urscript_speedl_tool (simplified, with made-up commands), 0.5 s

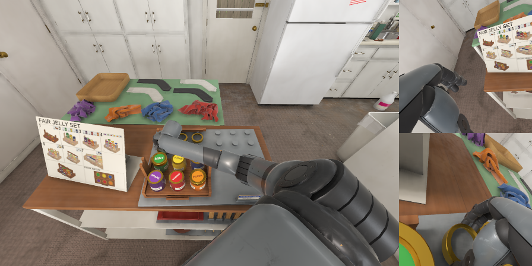R -201 650 513, 1 100 -1, -72 1 70, 62, tips 16 7 124, 27 85 125, 6 86 124, -13 41 61. L -554 248 -20, 0 100 0, 57 0 -82, 96, tips 17 13 122, 29 -106 123, 6 -107 125, -18 -107 121. Base. Head -35 46. Camera 692, 0 72 69, 100 0 0

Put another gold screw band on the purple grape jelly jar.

right: speedl(in_tool([0.014, -0.023, -0.179, -0.01, -0.01, -1.37]), a=5)
right: rq_move(128)
right: set_thumb([0.001, -0.015, 0.004])
right: set_index([0.002, 0.006, 0.002])
right: set_middle([0.000, 0.007, 0.002])
right: set_ring([0.000, 0.004, -0.006])
left: speedl(in_tool([0.000, 0.000, 0.000, 0.00, 0.00, 0.00]), a=5)
left: rq_move(0)
left: set_thumb([0.000, 0.000, 0.000])
left: set_index([0.000, 0.000, 0.000])
left: set_middle([0.000, 0.000, 0.000])
left: set_ring([0.000, 0.000, 0.000])
set_base([0.000, 0.000, 0.000])
set_head([0.00, 0.00])
